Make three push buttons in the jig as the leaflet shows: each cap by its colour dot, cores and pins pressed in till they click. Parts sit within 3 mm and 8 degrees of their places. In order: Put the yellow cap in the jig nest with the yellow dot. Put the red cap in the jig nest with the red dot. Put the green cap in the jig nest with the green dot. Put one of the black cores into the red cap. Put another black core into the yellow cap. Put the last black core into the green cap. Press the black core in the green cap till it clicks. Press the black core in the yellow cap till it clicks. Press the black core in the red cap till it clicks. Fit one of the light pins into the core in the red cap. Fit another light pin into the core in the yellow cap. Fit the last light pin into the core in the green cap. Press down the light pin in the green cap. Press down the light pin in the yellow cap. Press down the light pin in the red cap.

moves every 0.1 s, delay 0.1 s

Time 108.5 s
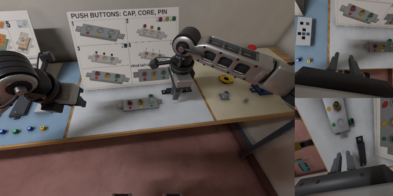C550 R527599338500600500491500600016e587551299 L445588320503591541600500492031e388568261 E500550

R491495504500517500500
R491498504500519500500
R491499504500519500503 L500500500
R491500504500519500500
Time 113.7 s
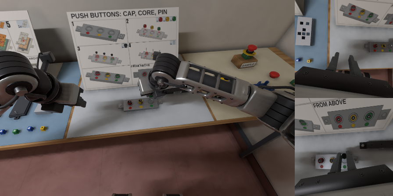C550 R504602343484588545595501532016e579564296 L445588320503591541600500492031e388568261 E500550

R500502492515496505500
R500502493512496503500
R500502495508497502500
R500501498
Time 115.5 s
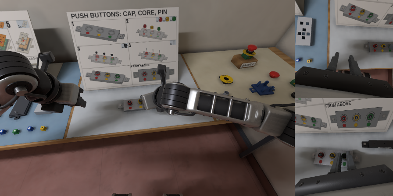C550 R504604340475575561592500538016e587569289 L445588320503591541600500492031e388568261 E500550

hold
hold
R500502500
R501504500
R501505500
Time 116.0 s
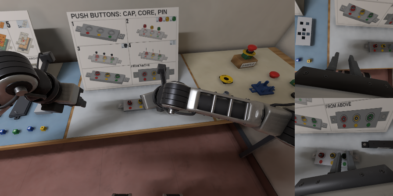C550 R504604340475575561592500538016e587569289 L445588320503591541600500492031e388568261 E500550

R500504500
hold
hold
hold
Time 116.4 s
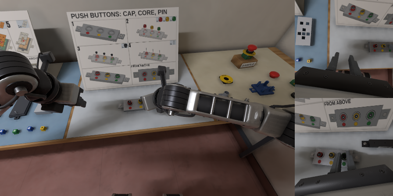C550 R504606340475575561592500538016e587570288 L445588320503591541600500492031e388568261 E500550

R500500500501500500511
hold
R500500500500500500500
R500500500
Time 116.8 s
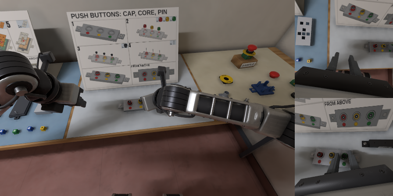C550 R504606340475575561592500538027e587570288 L445588320503591541600500492031e388568261 E500550

R501496500
R501490500
R503483500
R507479500499499499500
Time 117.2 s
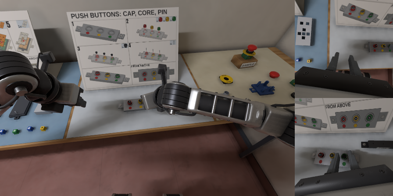C550 R504603340475575561592500538027e588570288 L445588320503591541600500492031e388568261 E500550

R510481500498495497500
R510489500497490494500
R509496499495487492500
R509499499495485492500
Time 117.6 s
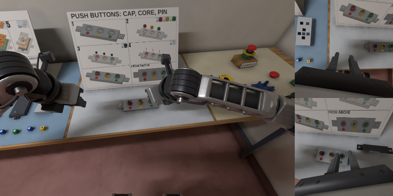C550 R509596339473579555587495550027e592563291 L445588320503591541600500492031e388568261 E500550

R510500499495484492500
R511501499494485491500
R511501500494485490500
R511501500494485491500
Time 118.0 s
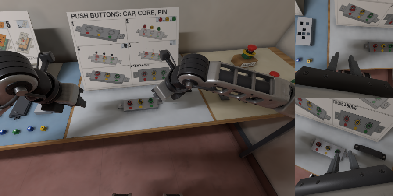C550 R512596339473586543574490566027e595558291 L445588320503591541600500492031e388568261 E500550

R512501499494485491500
R512501499495485491500
R511501499495485491503e501486505
R512501499495485491500
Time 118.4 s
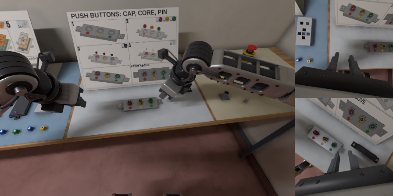C550 R517597339477592530556487582028e596553293 L445588320503591541600500492031e388568261 E500550

R512500499494485491500
R512500499494484491500
R512501499495484491500
R512502499495485491500
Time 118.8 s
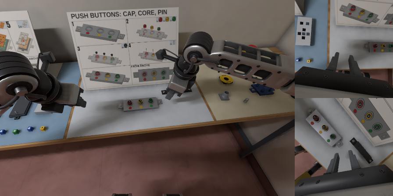C550 R523597338484597518533489594030e596548295 L445589320503591541600500492031e388568261 E500550

R512503500494485491500
R513506500494485491500
R513509499495485491500
R513510499495485491500
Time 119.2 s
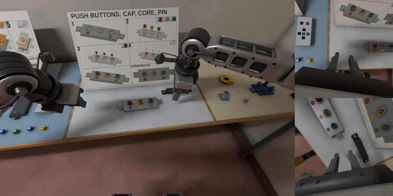C550 R528599338494600507510494599030e594546297 L445589320503591541600500492031e388568261 E500550

R512510499496487492500
R509509499497490494500
R506505500498494496500
R502502500
